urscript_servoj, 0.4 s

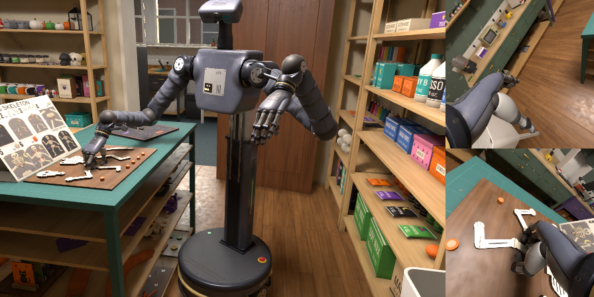R joints 19 33 -19 97 35 -67 4, 563 -257 866, 0 0 -100, 96 29 0, 16, tips 17 25 106, 17 69 108, 6 44 74, -10 40 66, -21 39 60. L joints 1 57 37 122 66 -100 10, 409 460 1126, 0 0 -100, -100 0 0, 96, tips 15 12 123, 21 -106 124, 4 -106 125, -13 -107 122, -28 -104 102. Torso joints 766. Base. Camera 1185 927 1382, -74 -60 -32, -64 77 3
servoj([0.3261, 0.5676, -0.3316, 1.6925, 0.6078, -1.1654, 0.0676]) # right
rq_move(211) # right
set_thumb([0.017, 0.025, 0.106]) # right
set_index([0.017, 0.069, 0.108]) # right
set_middle([0.006, 0.044, 0.074]) # right
set_ring([-0.010, 0.040, 0.066]) # right
set_little([-0.021, 0.039, 0.060]) # right
servoj([0.0218, 1.0024, 0.6430, 2.1257, 1.1504, -1.7532, 0.1735]) # left
rq_move(0) # left
set_thumb([0.015, 0.012, 0.123]) # left
set_index([0.021, -0.106, 0.124]) # left
set_middle([0.004, -0.106, 0.125]) # left
set_ring([-0.013, -0.107, 0.122]) # left
set_little([-0.028, -0.104, 0.102]) # left
set_torso([0.766])
set_base([0.000, 0.000, 0.0000])

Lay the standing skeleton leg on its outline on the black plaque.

servoj([0.3218, 0.5624, -0.3350, 1.6808, 0.6021, -1.1505, 0.0636]) # right
rq_move(212) # right
set_index([0.016, 0.069, 0.108]) # right
set_middle([0.006, 0.044, 0.075]) # right
set_ring([-0.010, 0.040, 0.067]) # right
set_little([-0.020, 0.039, 0.060]) # right
servoj([0.0223, 1.0029, 0.6415, 2.1250, 1.1502, -1.7526, 0.1738]) # left
set_base([0.000, 0.000, 0.0002])
